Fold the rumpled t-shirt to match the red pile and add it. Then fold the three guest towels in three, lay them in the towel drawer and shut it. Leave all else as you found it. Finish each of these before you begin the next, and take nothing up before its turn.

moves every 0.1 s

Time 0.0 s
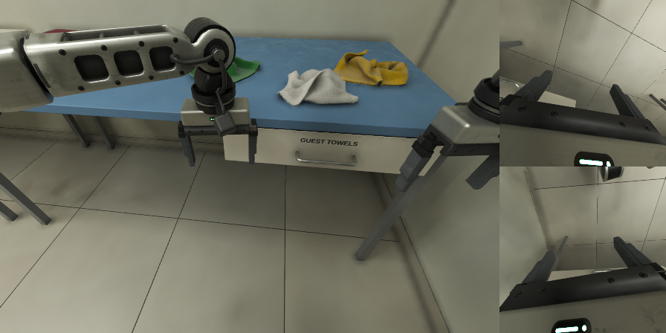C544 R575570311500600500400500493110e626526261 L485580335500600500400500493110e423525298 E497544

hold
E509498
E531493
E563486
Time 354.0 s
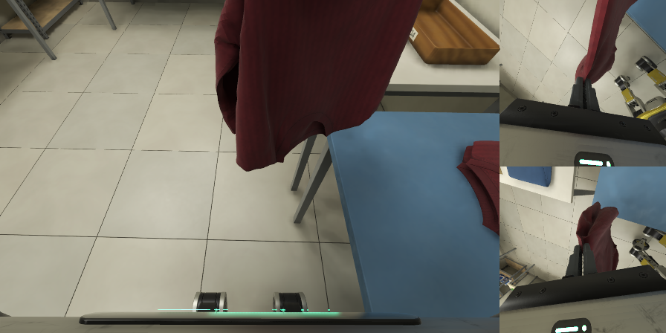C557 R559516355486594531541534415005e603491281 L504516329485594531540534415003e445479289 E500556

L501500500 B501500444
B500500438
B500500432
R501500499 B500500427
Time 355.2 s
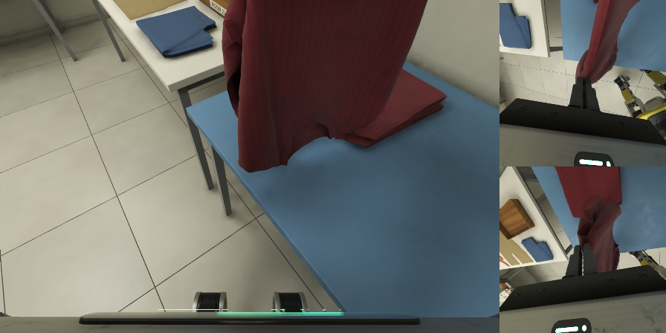C557 R559516355485594531541535416005e603491281 L504516329485594531541534415003e445479289 E500556

R499500500 B500500454
B500500463
R499500501 B500500473
R499499501 L499500500 B500500484
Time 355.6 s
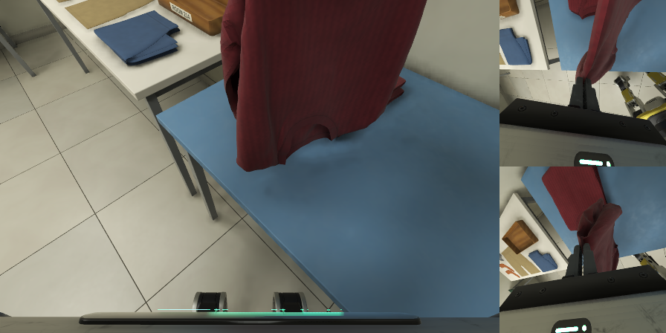C557 R559516355485594531541535416004e603491281 L504516329485594531540534415003e445479289 E500556

R498499501 L498500500
R498500500
hold
hold
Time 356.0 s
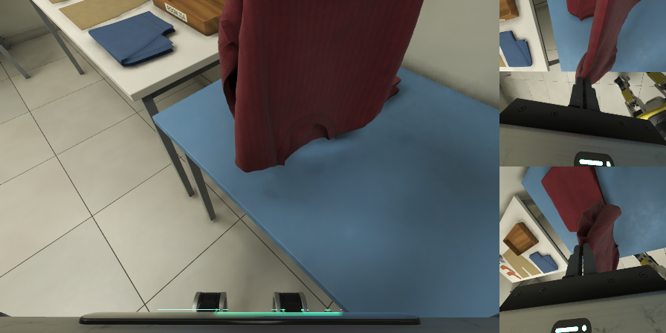C557 R558516355486594531541534416004e602491282 L503516329485594531541534415003e445479289 E500556

hold
R498500501 L499500500
R490500507503498502500 L493500503503498502500
R481500514505495503500 L486500506505495503500
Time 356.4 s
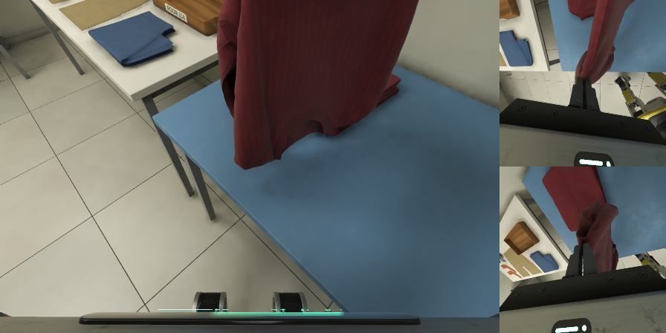C557 R556516356484593533541536417004e602492282 L502516329483593532541536416003e444479289 E500556

R477500517506494504500 L483500507506494504500
R476500517506495504500 L483500508506495504500
R478500516506495504500 L484499507506495504500
R478500516506495504500 L483499507506495504500e495492492
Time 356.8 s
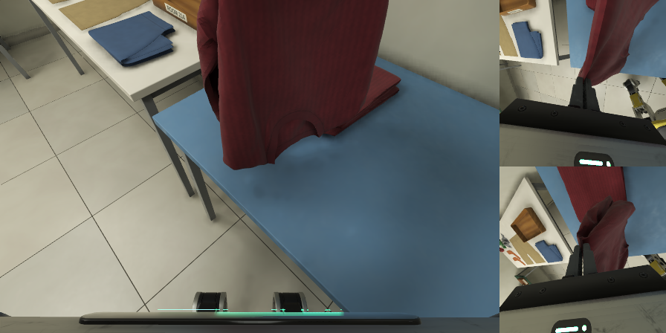C557 R546516364476589538546546424004e598493287 L495516332475589538546546424003e441478288 E500556

R477499517506495504500 L483500507506494504500e496489489
R477500517506495504500 L484500507506494504500e496492492
R478500517507495505500 L484499507506495504500
R478500517507494504500 L484499507506495504500
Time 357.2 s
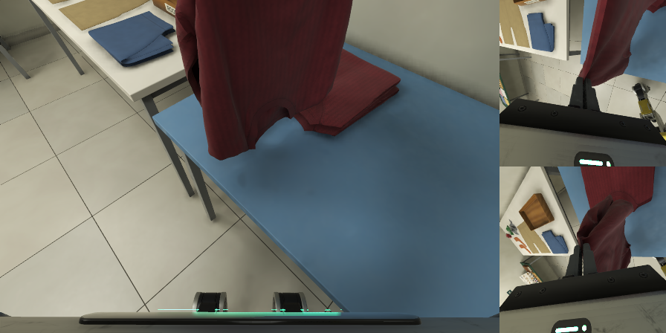C557 R536516371467583544549555432004e593495291 L487516335466583544549555432003e439474284 E500556

R478499516506494504500 L484499506506495504500
R477500516506495504500 L483499506507495504500
R477499516506495504500 L483500507507494504500
R478500516506495504500 L484500507506494504500
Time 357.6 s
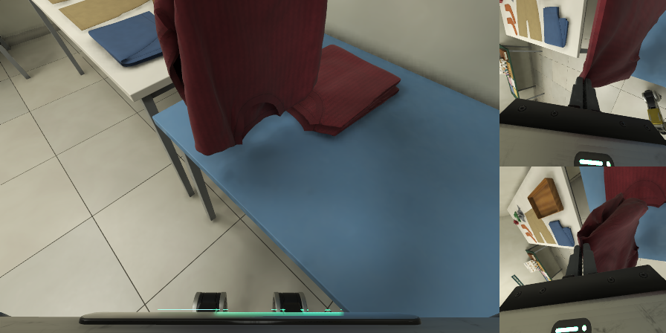C557 R525516378458577548551564442004e587497296 L480516338458577548550564442003e437474283 E500556

R481504516506496505500 L485503509505496504500
R483508515505498505500 L486507512505498504500
R484509515505499504500 L486510513504499504500
R484509515505499504500 L486510513504499504500
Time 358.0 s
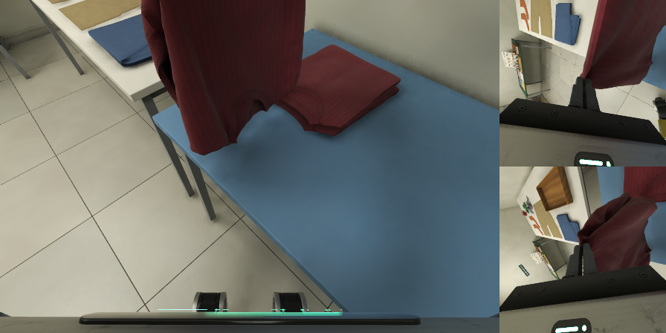C557 R517519385451570552548571449004e583501299 L473519343451570552548571449003e435475284 E500556

R484509515505498504500 L486509512505498504500
R486508514505499504500 L488508511505498504500
R491504509 L493505507
R497501503501500501500 L498501502501500501500
